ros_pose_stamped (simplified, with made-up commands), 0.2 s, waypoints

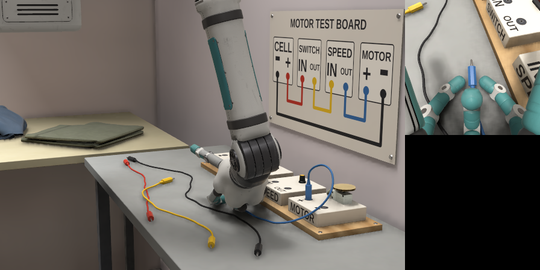R 449 -161 14, 20 82 -54, 47 -57 -68, 93, tips 0 -125 123, 111 -36 129, 12 13 146, 12 -17 93, -16 -8 146. Base. Camera -40 -1259 383, 35 91 -20, 93 -36 -1
pose: {position: {x: 0.4487, y: -0.1612, z: 0.0139}, orientation: {x: -0.862, y: -0.172, z: -0.200, w: 0.433}}
gripper: {position: 0.0925}
thumb: {thumb_x: 0.0000, thumb_y: -0.1246, thumb_z: 0.1229}
index: {index_x: 0.1115, index_y: -0.0362, index_z: 0.1293}
middle: {middle_x: 0.0115, middle_y: 0.0128, middle_z: 0.1461}
ring: {ring_x: 0.0119, ring_y: -0.0172, ring_z: 0.0928}
little: {little_x: -0.0164, little_y: -0.0075, little_z: 0.1462}
base: {forward: 0.0000, left: 0.0000, turn_left: 0.000}

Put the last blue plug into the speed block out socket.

pose: {position: {x: 0.4483, y: -0.1610, z: 0.0099}, orientation: {x: -0.863, y: -0.171, z: -0.198, w: 0.431}}
gripper: {position: 0.0783}
thumb: {thumb_x: 0.0000, thumb_y: -0.1086, thumb_z: 0.1369}
index: {index_x: 0.1117, index_y: -0.0364, index_z: 0.1292}
middle: {middle_x: 0.0001, middle_y: 0.0063, middle_z: 0.1416}
ring: {ring_x: 0.0126, ring_y: -0.0168, ring_z: 0.0932}
little: {little_x: -0.0088, little_y: 0.0019, little_z: 0.1436}
base: {forward: 0.0001, left: -0.0001, turn_left: 0.000}
